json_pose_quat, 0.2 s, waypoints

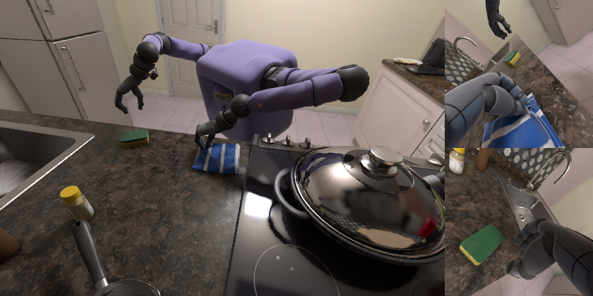R 640 19 88, -1 -1 -100, 99 -17 -1, 35, tips 17 15 106, 26 66 106, 7 66 106. L 485 265 -2, 11 -8 -99, -76 63 -14, 0, tips 16 -33 107, 26 -46 108, 7 -46 108. Camera 783 766 430, -48 -63 -61, -80 59 1
{"right": {"position": [0.640, 0.019, 0.088], "rotation": [0.001, -0.764, -0.645, 0.005], "gripper": 0.035, "thumb": [0.017, 0.015, 0.106], "index": [0.026, 0.066, 0.106], "middle": [0.007, 0.066, 0.106]}, "left": {"position": [0.485, 0.265, -0.002], "rotation": [0.034, -0.425, 0.903, -0.059], "gripper": 0.000, "thumb": [0.016, -0.033, 0.107], "index": [0.026, -0.046, 0.108], "middle": [0.007, -0.046, 0.108]}}

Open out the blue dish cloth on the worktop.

{"right": {"position": [0.641, 0.019, 0.088], "rotation": [0.001, -0.764, -0.645, 0.006], "gripper": 0.036, "index": [0.026, 0.067, 0.107], "middle": [0.007, 0.067, 0.107]}, "left": {"position": [0.498, 0.234, -0.005], "rotation": [0.036, -0.459, 0.886, -0.058], "thumb": [0.018, -0.056, 0.098], "index": [0.026, -0.031, 0.100], "middle": [0.007, -0.036, 0.103]}}
